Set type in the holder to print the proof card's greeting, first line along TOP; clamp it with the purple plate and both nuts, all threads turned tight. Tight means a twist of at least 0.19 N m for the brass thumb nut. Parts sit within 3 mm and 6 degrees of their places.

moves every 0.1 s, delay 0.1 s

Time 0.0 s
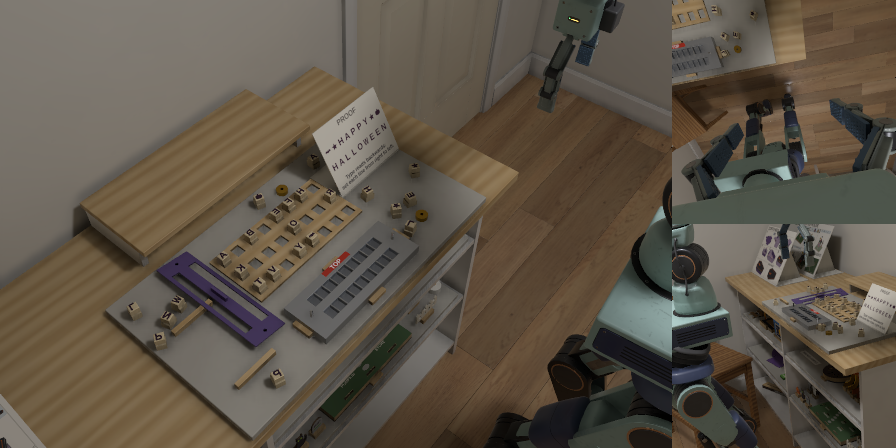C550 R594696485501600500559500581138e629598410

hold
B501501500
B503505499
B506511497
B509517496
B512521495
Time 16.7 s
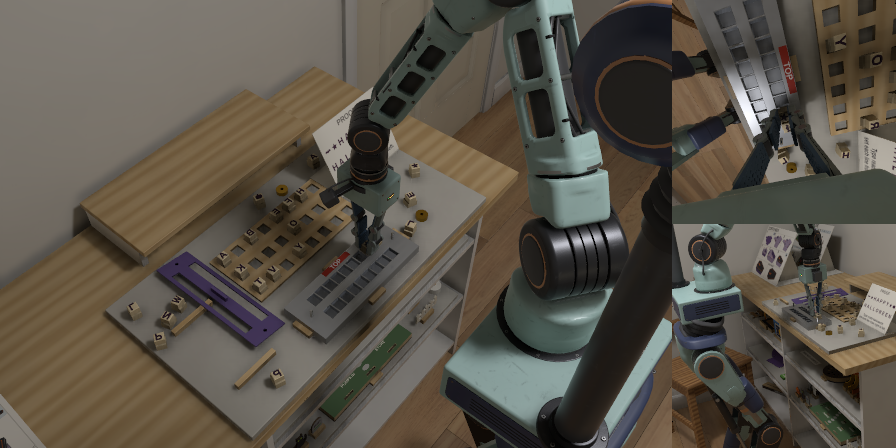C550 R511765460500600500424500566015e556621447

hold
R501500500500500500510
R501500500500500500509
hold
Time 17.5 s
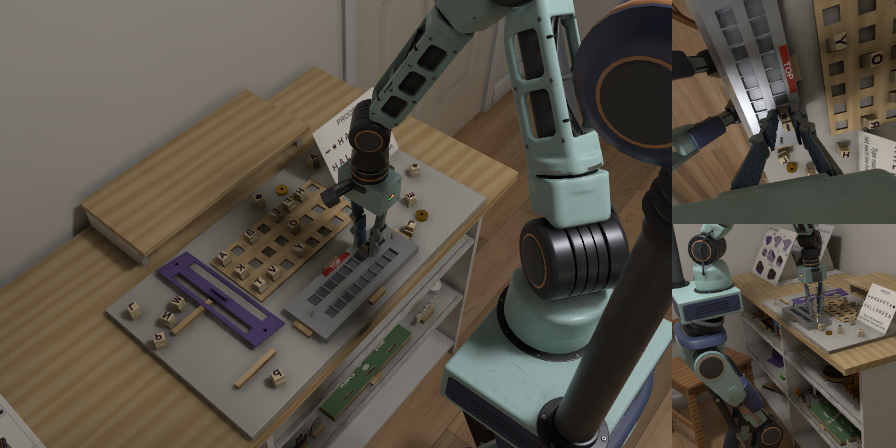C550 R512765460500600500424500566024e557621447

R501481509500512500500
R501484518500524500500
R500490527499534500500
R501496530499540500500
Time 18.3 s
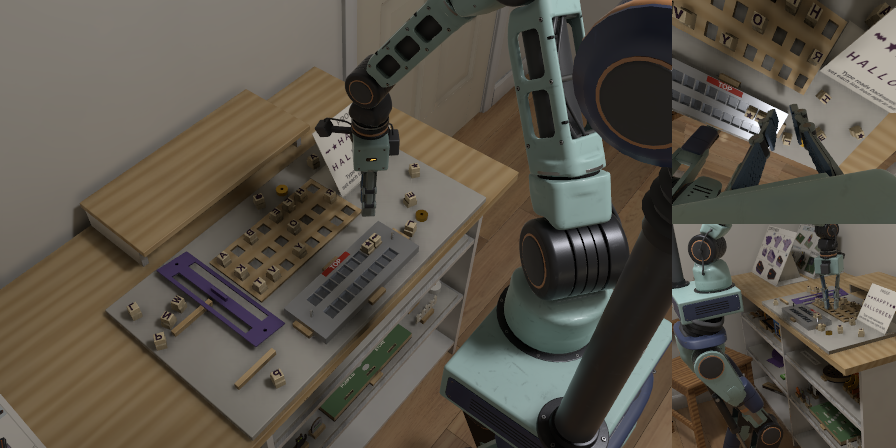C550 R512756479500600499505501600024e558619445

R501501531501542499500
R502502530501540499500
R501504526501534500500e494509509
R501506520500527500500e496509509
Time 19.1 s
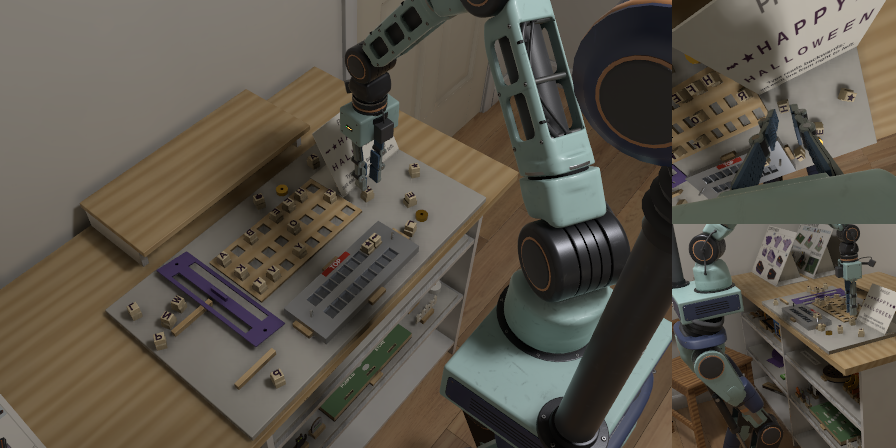C550 R513761498501600500579499561024e551626451

R500503500
hold
R500500500
hold
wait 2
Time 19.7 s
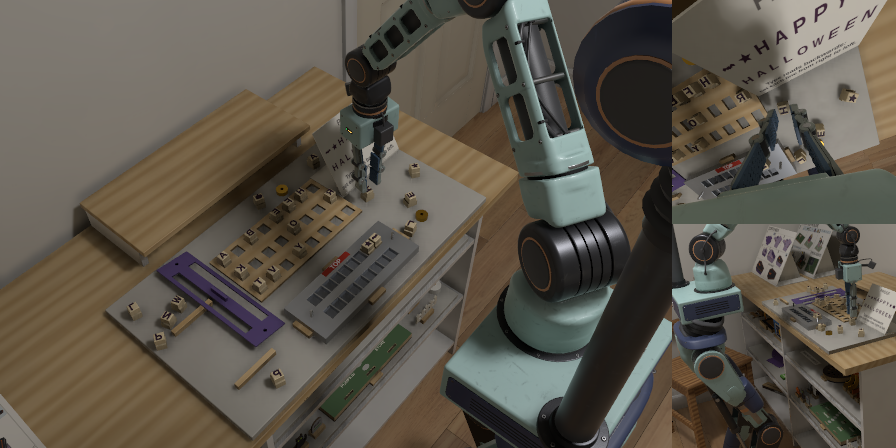C550 R513762498501600500579499561024e550627452

R500507500
R500513499500499500500
R500514499
R501509500500500500484
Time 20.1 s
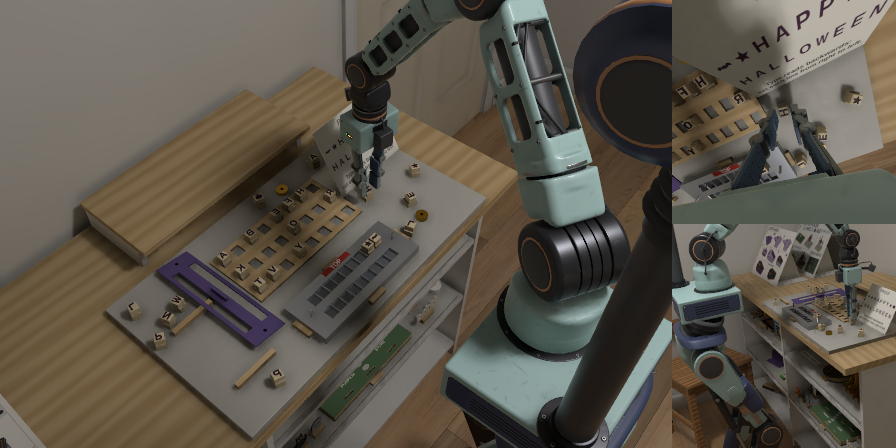C550 R513765497501600500579499562024e550628453

R501504500
R500501500
hold
hold
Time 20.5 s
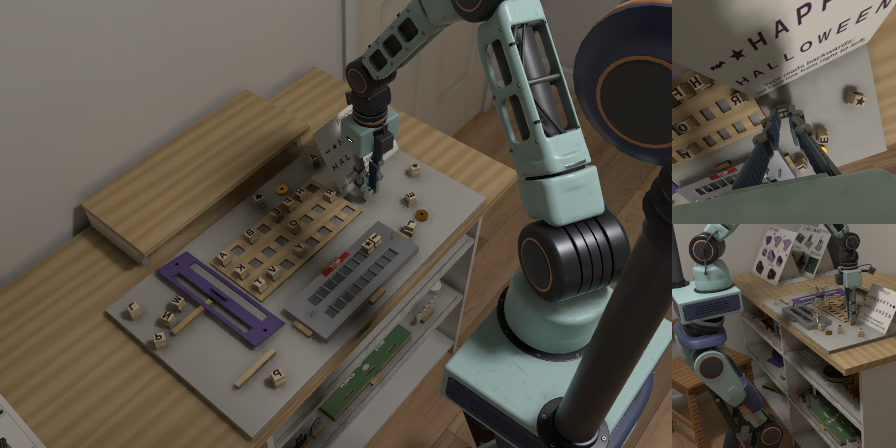C550 R514767497501600500579499562015e549630454

hold
R500499500
R500489500
R500477499500501500500
R499469492500507500500
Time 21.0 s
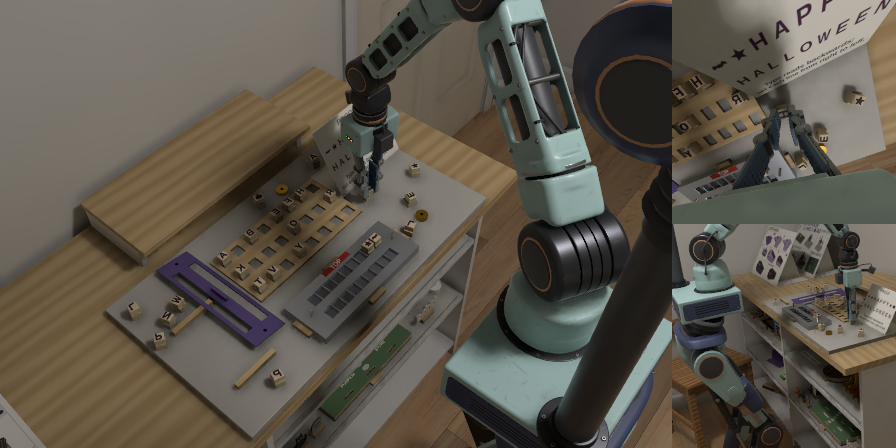C550 R513765497501600500579499562015e550628453

R498468483499515500500
R496478470499528500500
R495489460500539500500
R494497455500543500500
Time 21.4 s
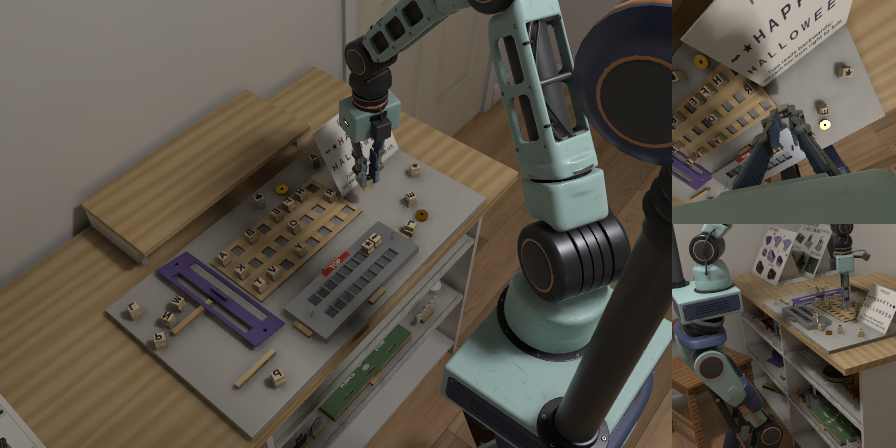C550 R513753490500600500591500540015e550619443

R494499454499544500500
R495500455499543500500
R495501457499541500500
R496503462499536499500
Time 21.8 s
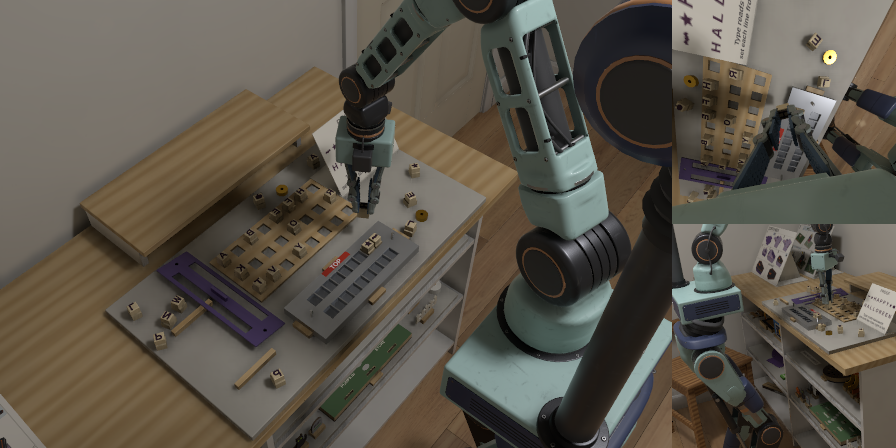C550 R510752470500600500597500477015e544612429

R497504471499529499500
R498506482499519500500
R499507489500510500500
R499507496500504500500
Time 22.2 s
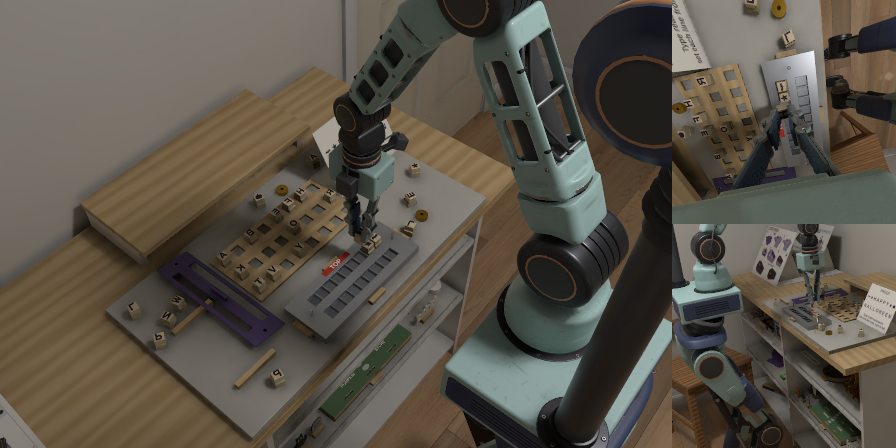C550 R508754457501600500578499437015e540610421

R499506499
R500504500
hold
hold
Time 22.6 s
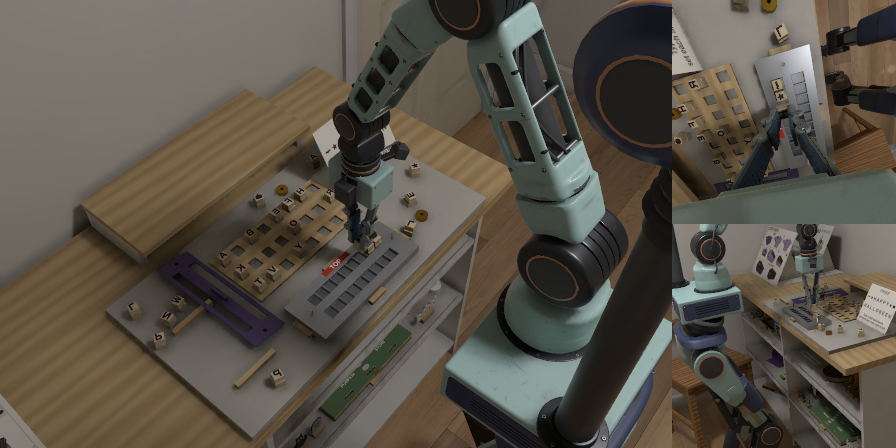C550 R508756456501600500576499435015e538611421

hold
R500509500
R500518500
R500517501
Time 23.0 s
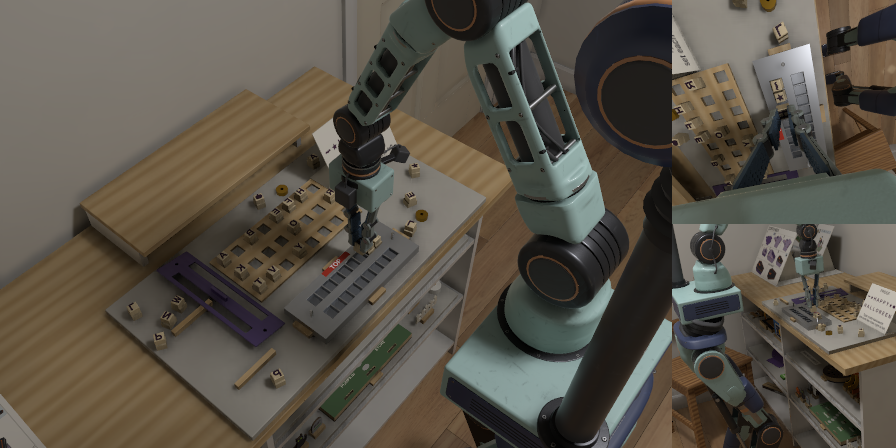C550 R508759456501600500576499435015e537612422

R500512500
R500509500
R501508500
R501508500
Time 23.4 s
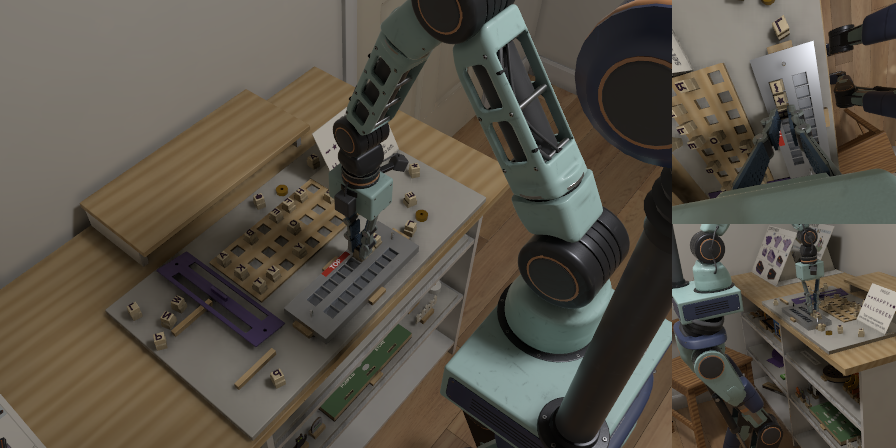C550 R508763456501600500576500435015e534615425

hold
R501501500
hold
R501501500500500500510
R501501500500500500509
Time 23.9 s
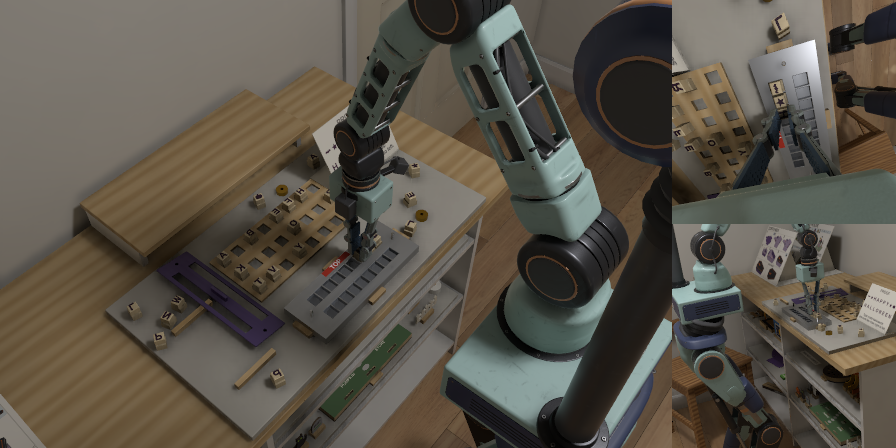C550 R508765456500600500576500435015e534616426

hold
hold
R499498500
R500491500
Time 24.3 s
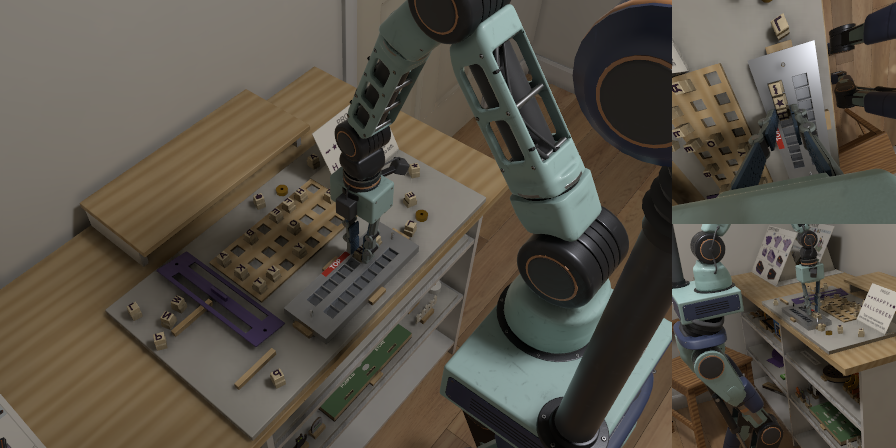C550 R508765456500600500576500435024e534616427

R498483500
R486480500e506493490
R471482500e498498492
R456490500
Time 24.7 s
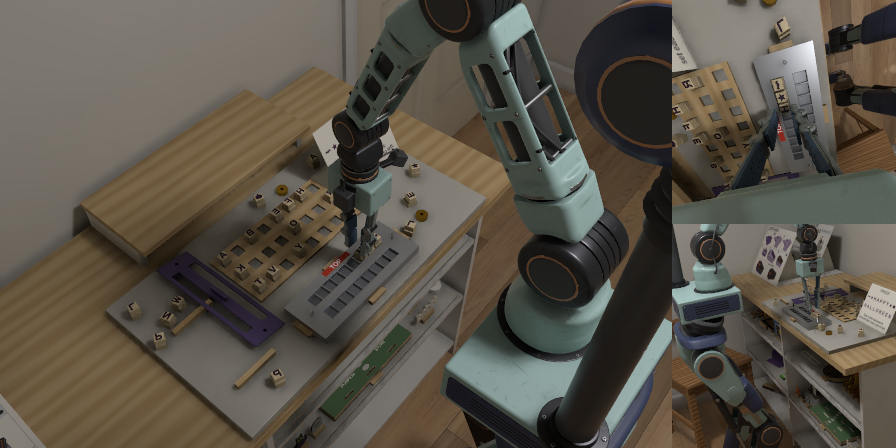C550 R506759456500600500576500435024e536613423

R447497499
R443500499
R443500499
R443500500
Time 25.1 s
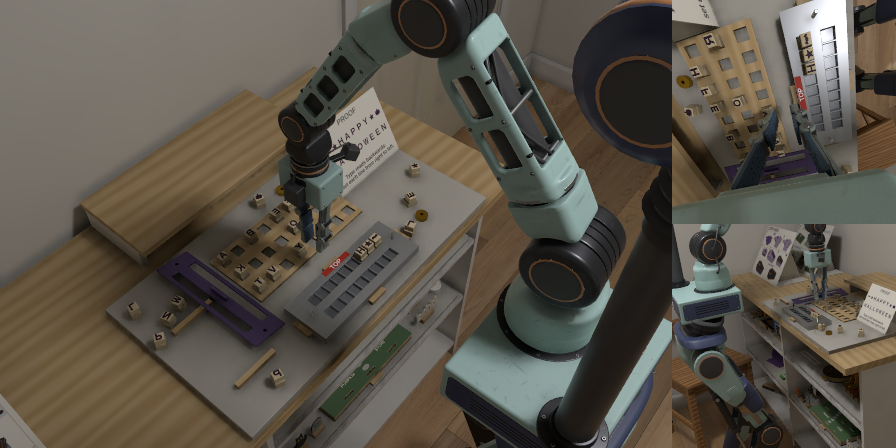C550 R484756456501600500576499435024e527618421

R445500500
R445500500500499501500
R447501500
R455504500
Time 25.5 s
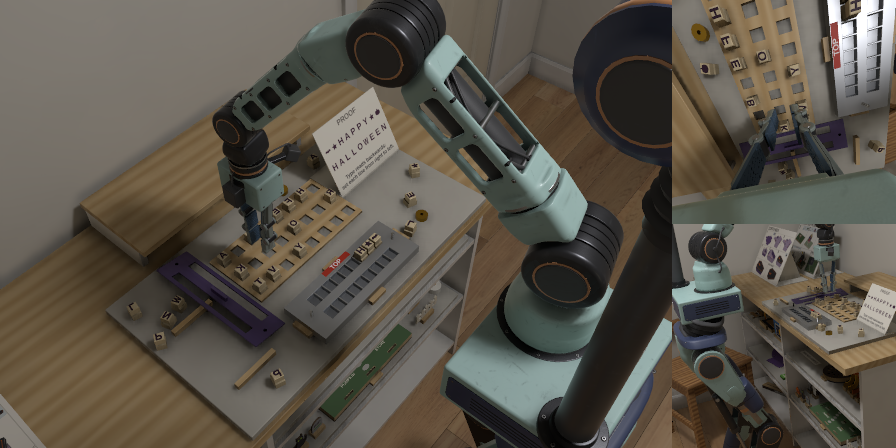C550 R460756456501600500576499435024e514628421

R465507499
R479509500
R490509500
R497508501
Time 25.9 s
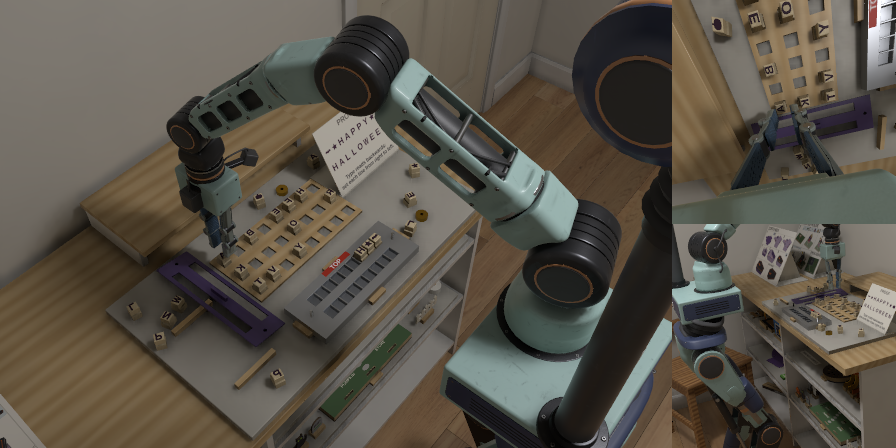C550 R444759456501600500576499435024e506637421

R499506501
R500504500
hold
hold
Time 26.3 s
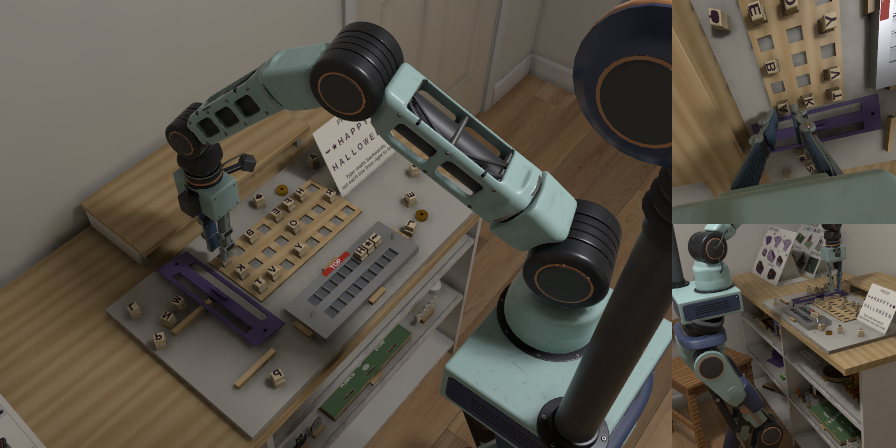C550 R443762456501600500576500435024e505639421

hold
R500507501500497500500
R500514502500495500500
R500514501
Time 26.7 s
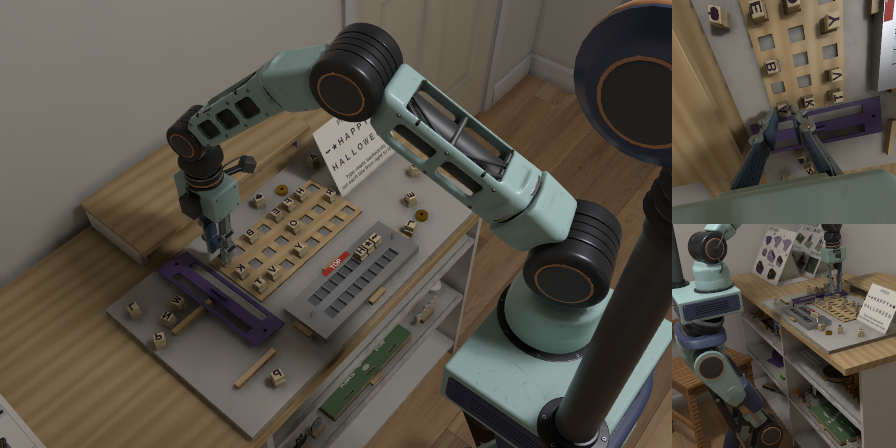C550 R443764456501600500578500437024e504640422

R500509500500499500484
hold
hold
hold
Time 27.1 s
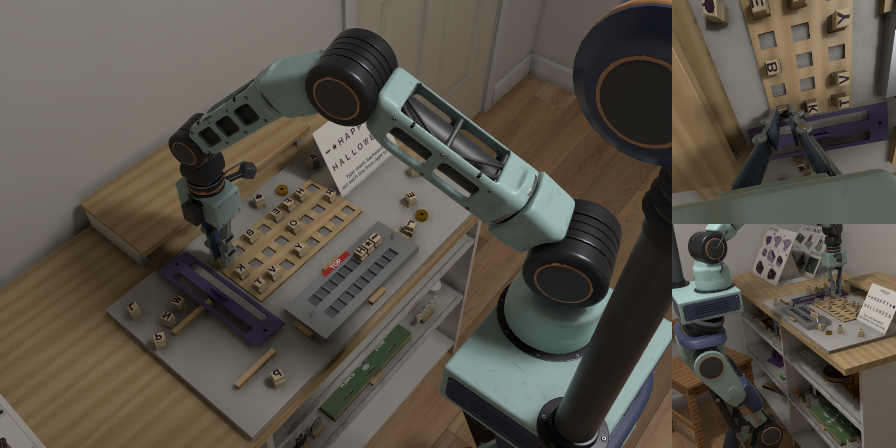C550 R443767456501600500579500439015e503642423

hold
hold
R500498500
R500489500
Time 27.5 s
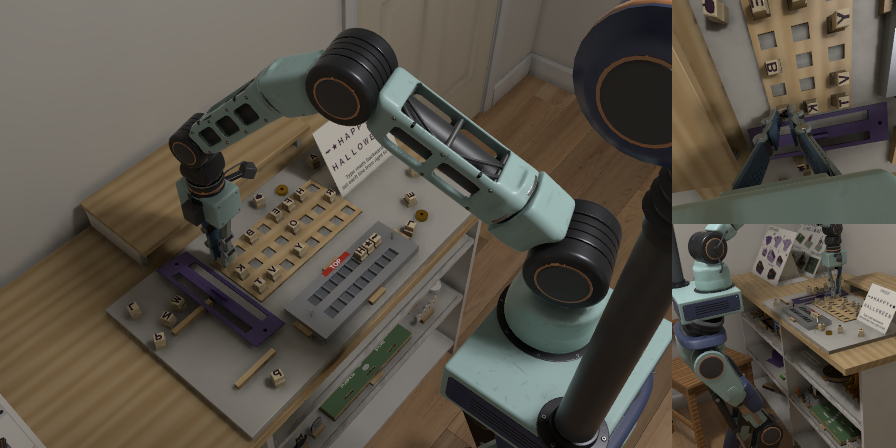C550 R443767456501600500579500439015e503642423

R501477500
R508469499
R517468499
R534478498500501500500
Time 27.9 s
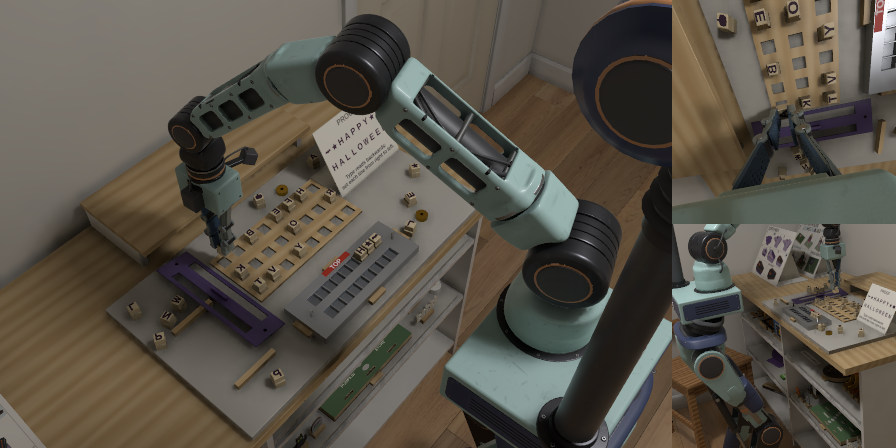C550 R446757456500600501579500439015e506637421

R549489497e530469499
R555497497500502499500
R555499497
R555500497499502499500
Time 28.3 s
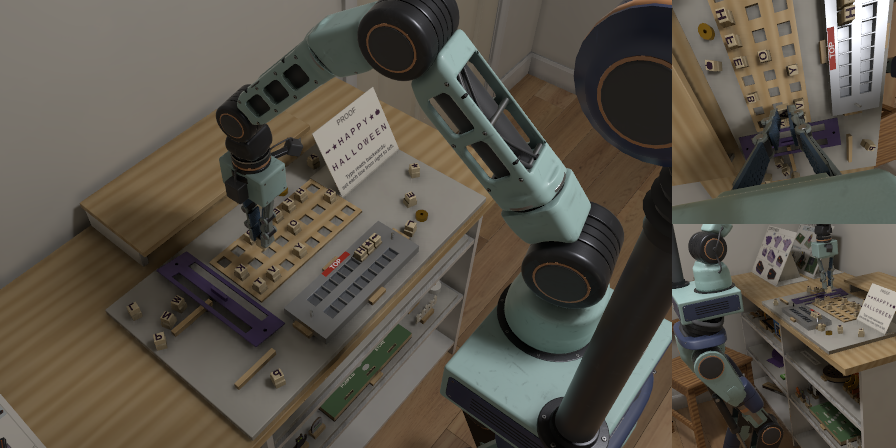C550 R466752455500600501578501437015e519623420

R556500497
R556500498500501499500
R552501497500502499500
R544503497
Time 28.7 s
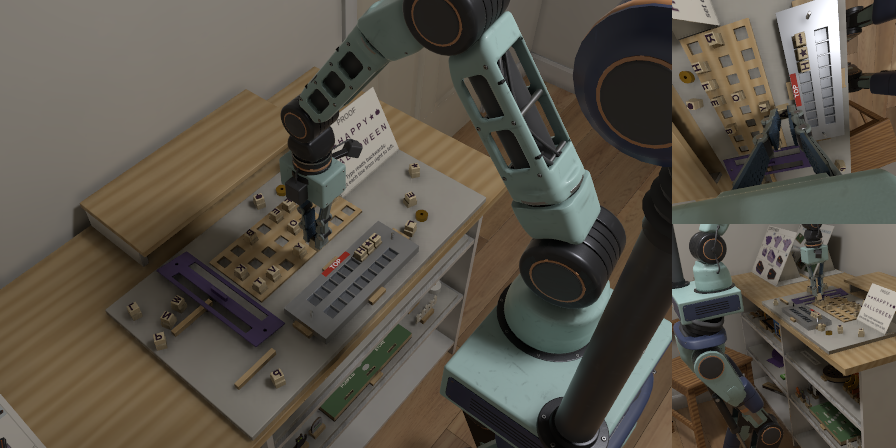C550 R491752453500600500576500436015e531614418

R535504498500501499500
R523506499
R512507500
R504508500
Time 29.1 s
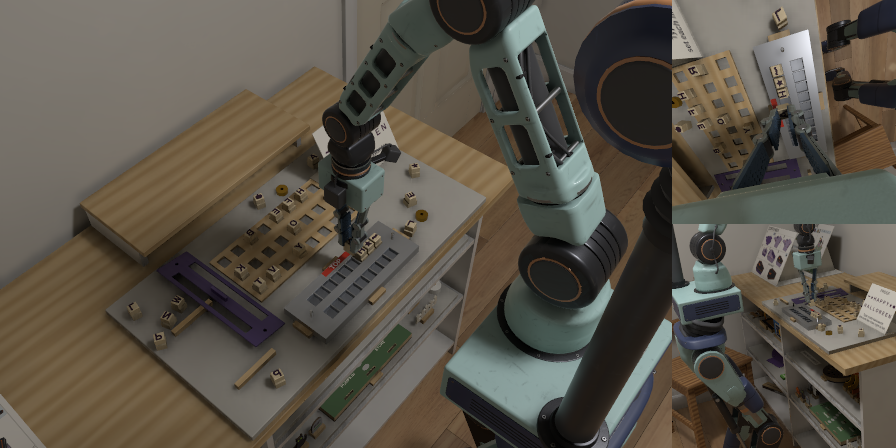C550 R504754452500600500576500435015e538610418

R501507500
hold
hold
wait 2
R500510499
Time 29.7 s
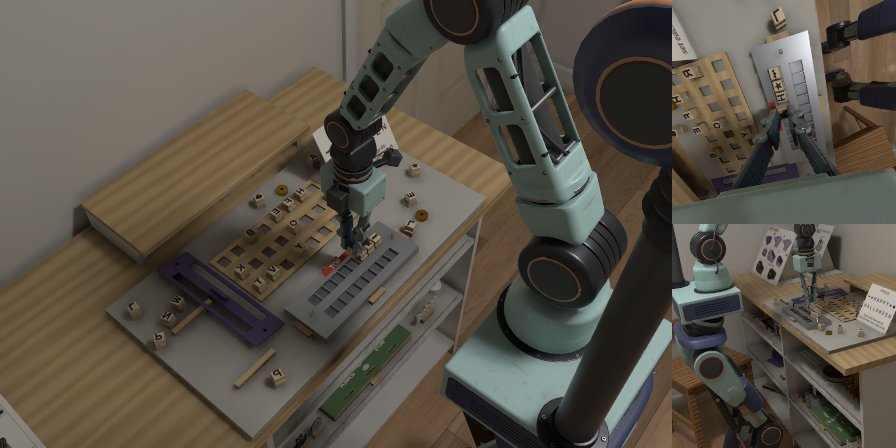C550 R505756452500600500576500435015e537611419

R500518498
R500517499
R500512500
R500509500
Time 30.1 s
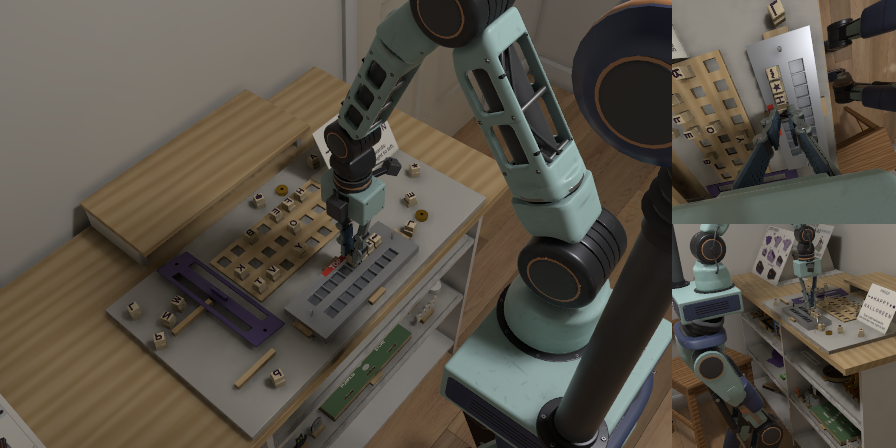C550 R505762452501600500576499434015e533614422

R500507500
R500506500
hold
hold
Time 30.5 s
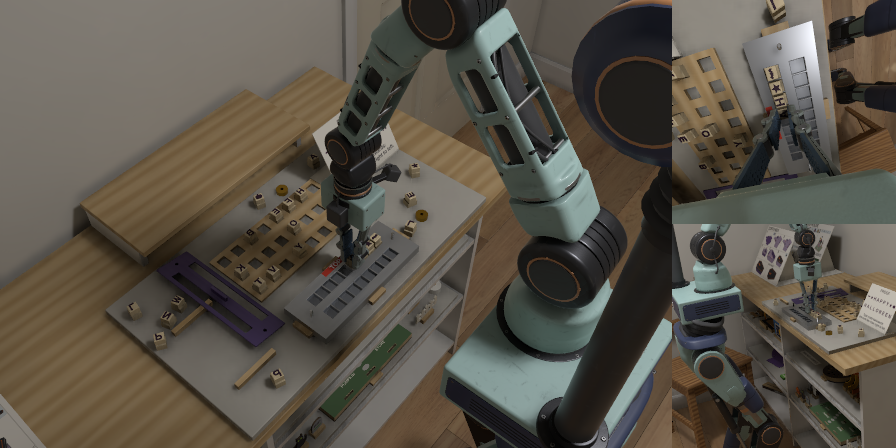C550 R504765452500600500576500435015e532616424

R500500500500500500510
R500500500500500500509
hold
hold
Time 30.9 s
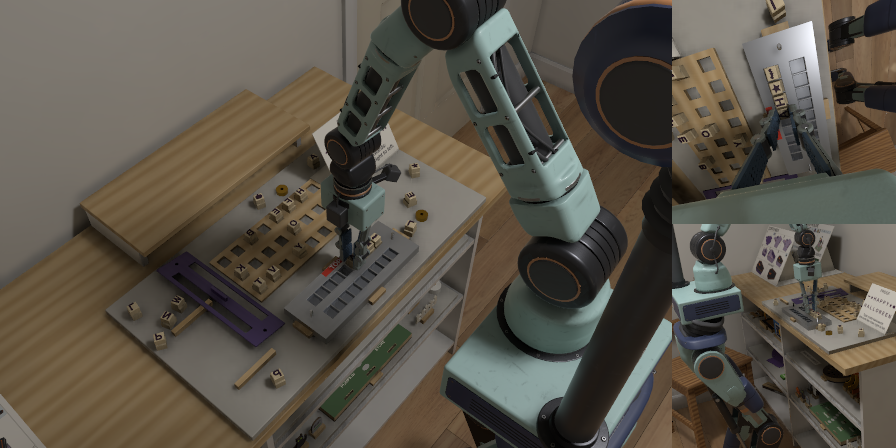C550 R504765452500600500576500434024e532616424

R500496500
R500487500
R497481493500501500500
R490480480500503500500
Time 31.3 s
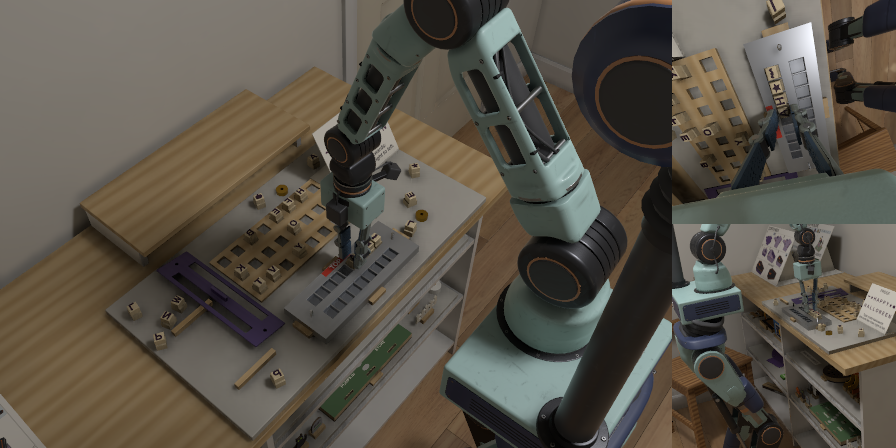C550 R504763452500600500576500435024e533615422

R482486467499506500500
R475493457499507500500
R472498450500508499500
R472500448500508500500e487500474
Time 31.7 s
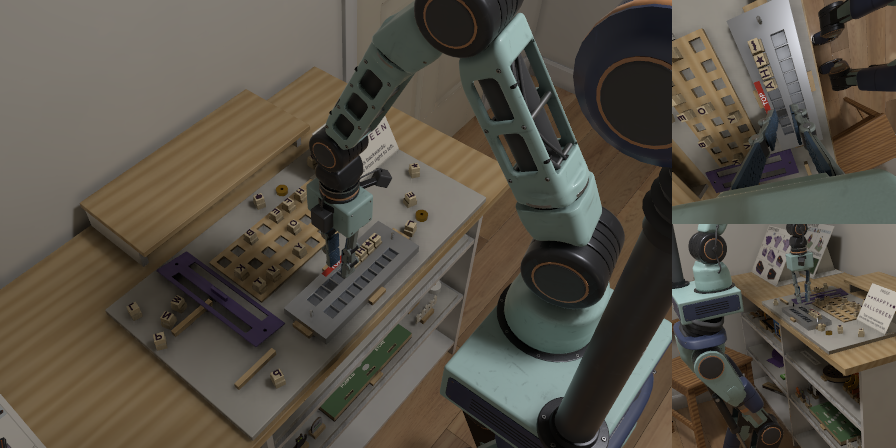C550 R497756439500600500570500429024e533611412

R472500449500508500500e489501477
R473500450499508500500e488503475
R473501450499508500500
R473501451499508500500
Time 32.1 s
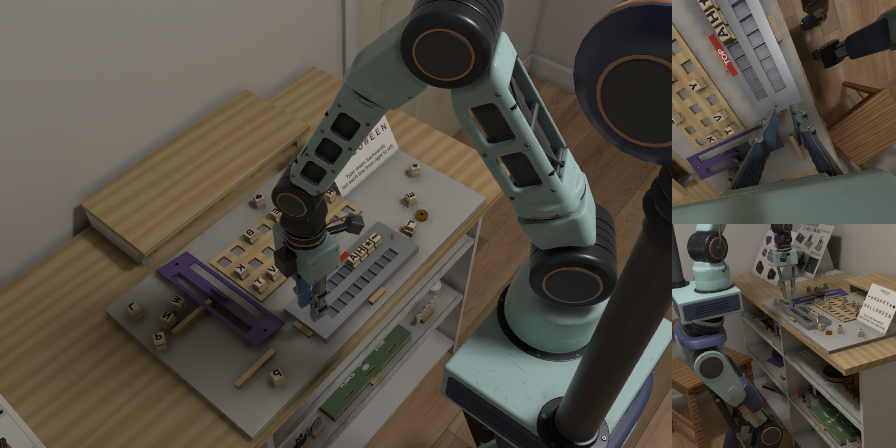C550 R485756416501600500561500421024e527611399

R475502455499507501500
R480505463499506501500
R487508475500505500500
R492509486
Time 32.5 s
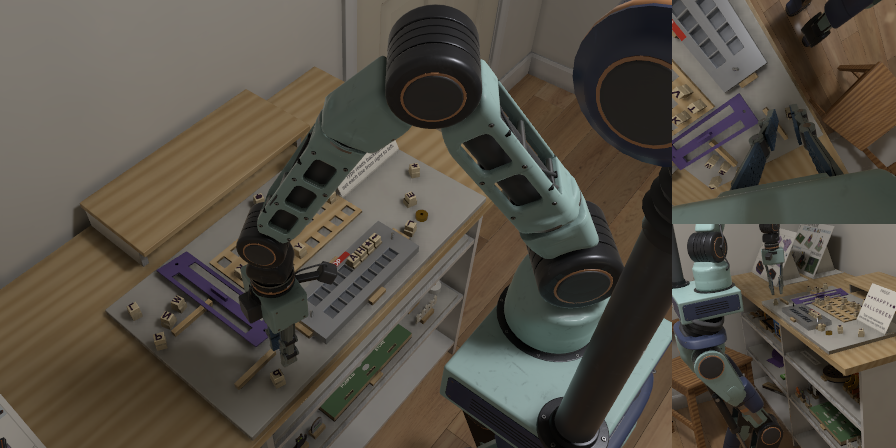C550 R474757397501600500552500415024e522614388

R496508494
R499507499499500501500
R500506500
hold
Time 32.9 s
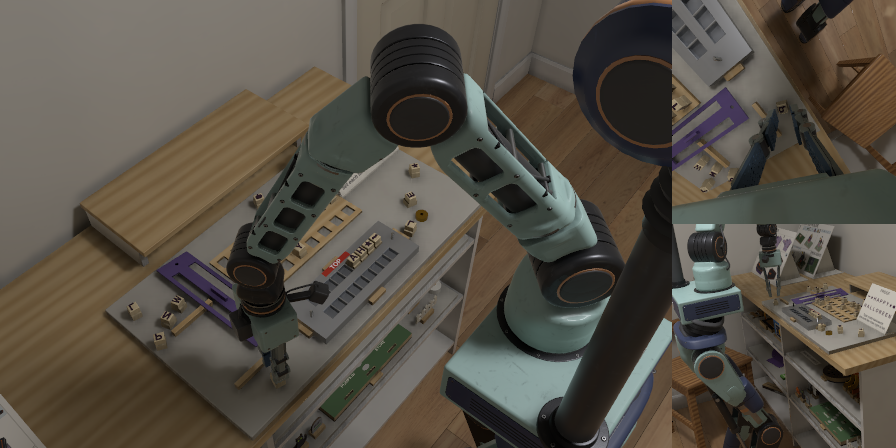C550 R472761393501600500550500413024e518617386

hold
hold
R500506501500501500500
R500513502500502500500
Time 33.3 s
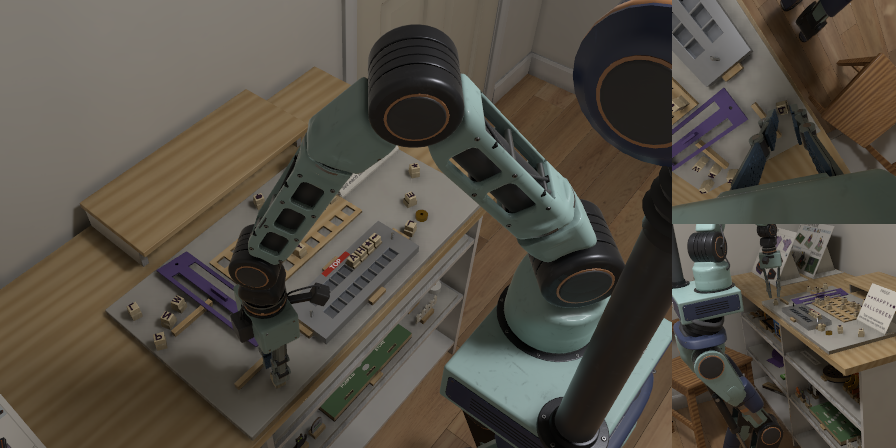C550 R472762393500600500550500413024e518617386

R499513501
R500509500500501500484
R500505500
hold
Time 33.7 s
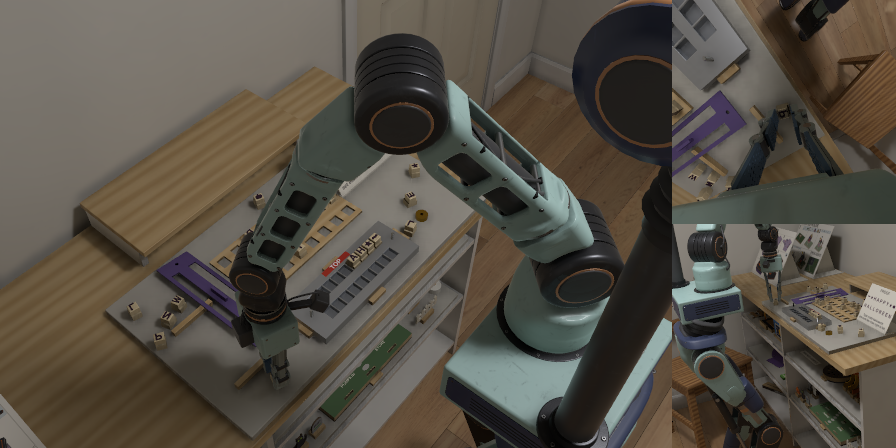C550 R472767394501600500548500412022e514620386

hold
R500500500
hold
R500498500
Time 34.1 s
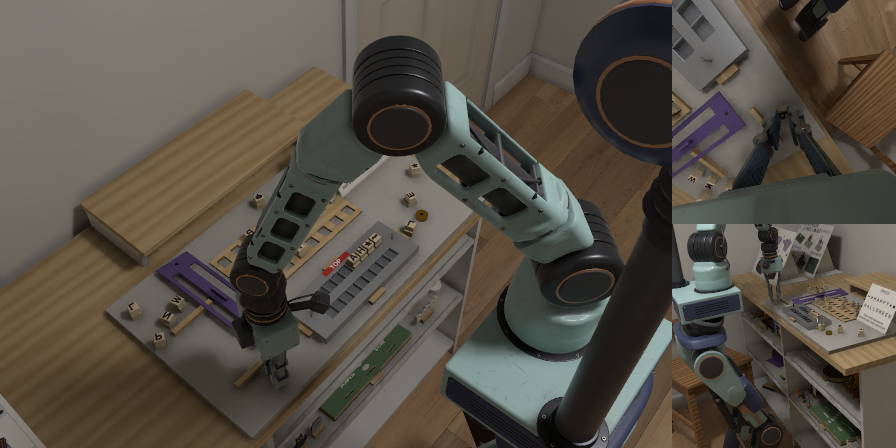C550 R472767394501600500548500412015e514621386

R500488500
R501477501500499500500
R505470507500498500500
R508469516500497500500
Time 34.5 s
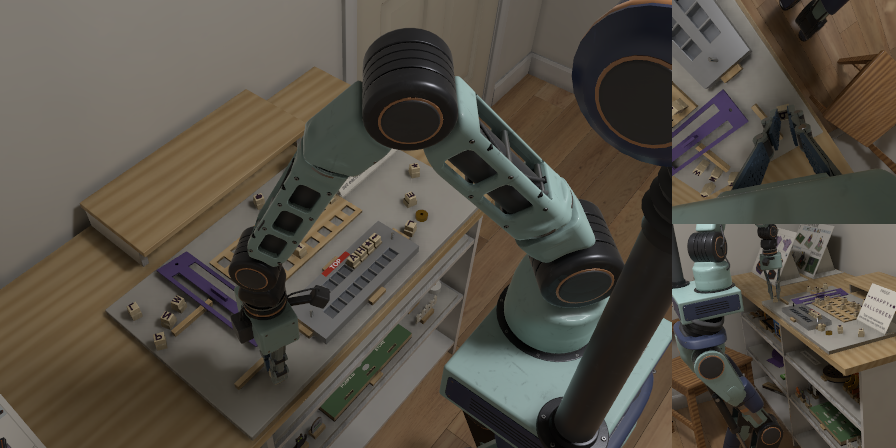C550 R472762394500600500549500413015e518617386

R515477530500495499500
R523489543501492499500
R525497549500491500500
R526499551500491500500
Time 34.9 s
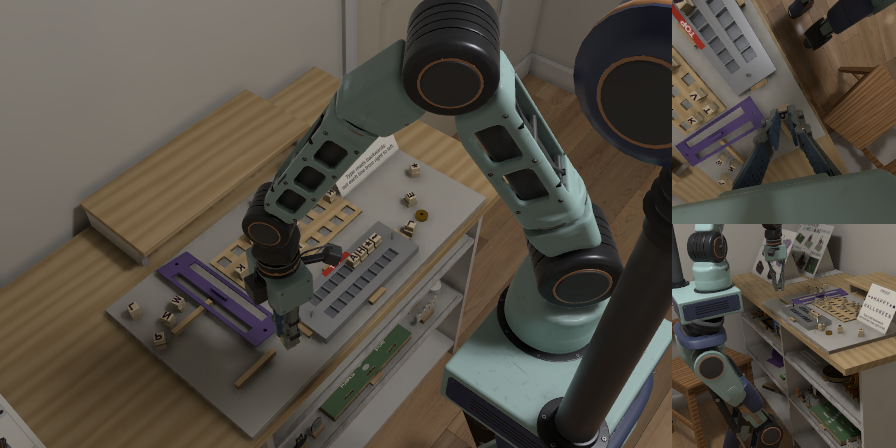C550 R478752406500600500555500417015e528611392

R526500551501491499500
R526501550501491499500
R526501549501491500500
R525501547501491500500
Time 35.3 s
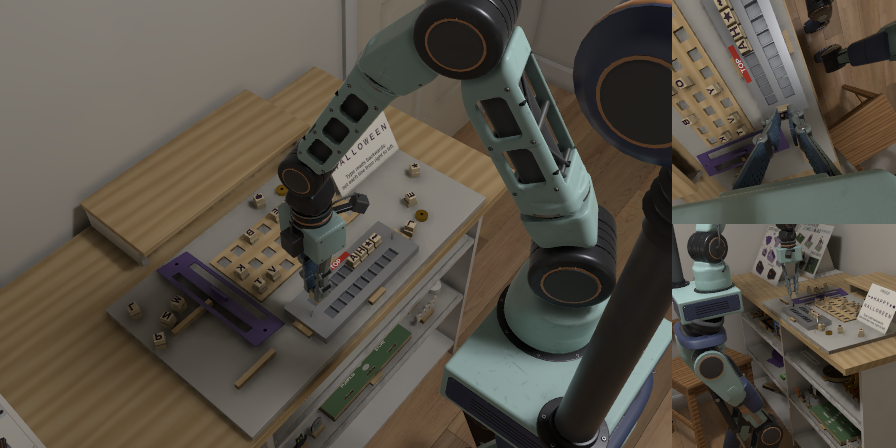C550 R490752428501600500566499425015e532609404

R521502540501493500500e509502523
R516504531501494500500
R510506521
R505507510500498499500
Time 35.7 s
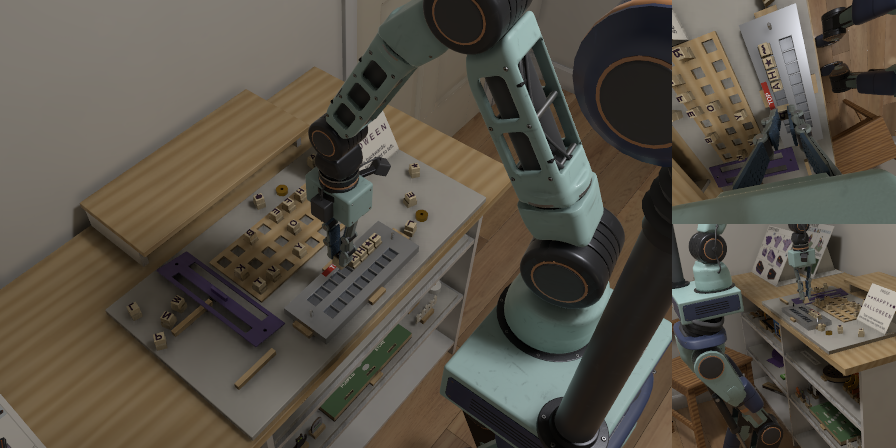C550 R500753445500600500574500433015e536610414

R502507504
R500506501501500500500
hold
hold
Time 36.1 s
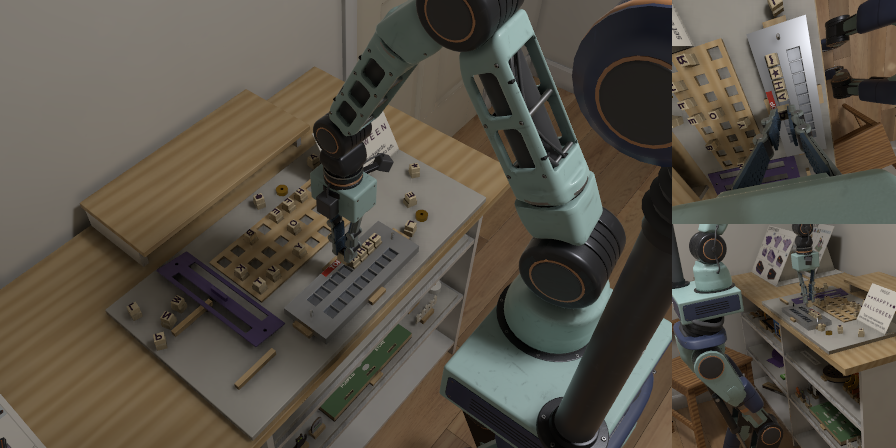C550 R501756448501600500576500435015e535611416

hold
R501510500
R501518499499500500500
R500517499
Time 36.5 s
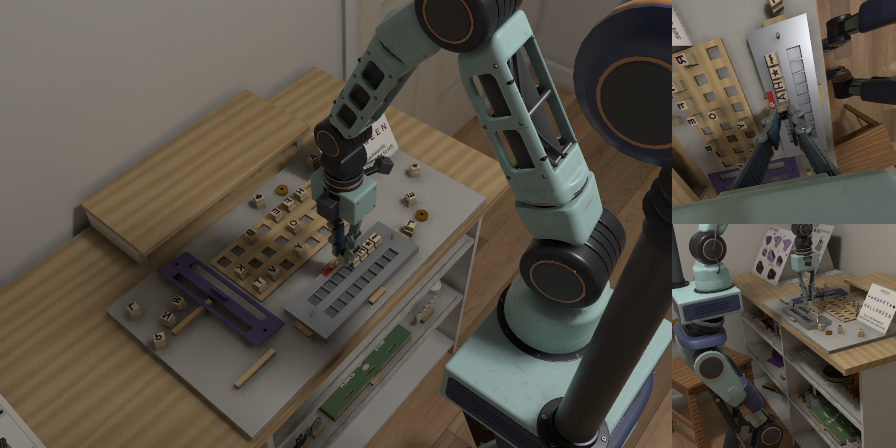C550 R501758448501600501576500434015e533612417

R500512499
R500509499
R500508500
hold
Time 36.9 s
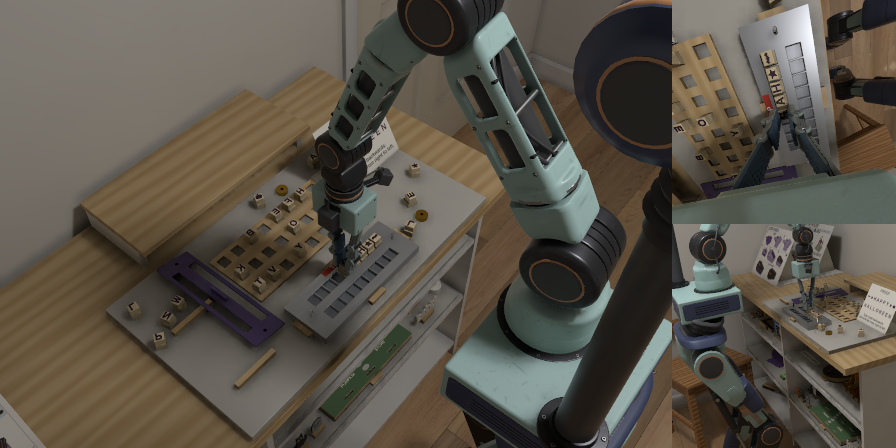C550 R501764448501600500576499434015e530616420

hold
hold
R500500500500500500510
R500500500500500500509
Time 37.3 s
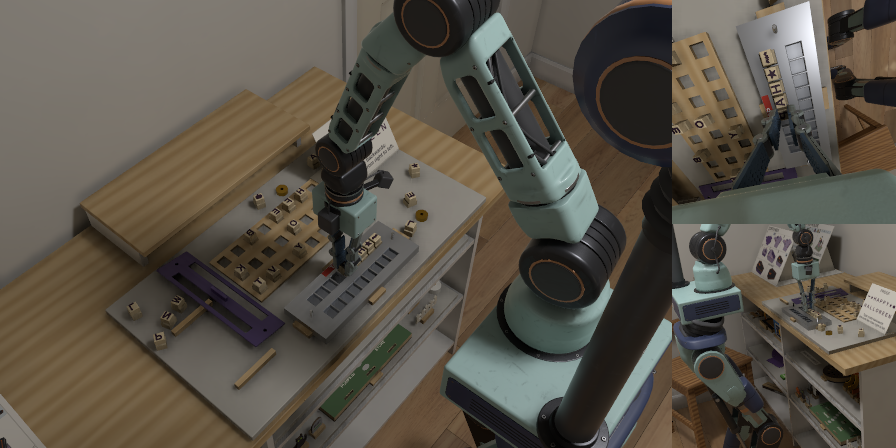C550 R501765448501600500576499435015e529616421

hold
hold
R500496500
R500487500
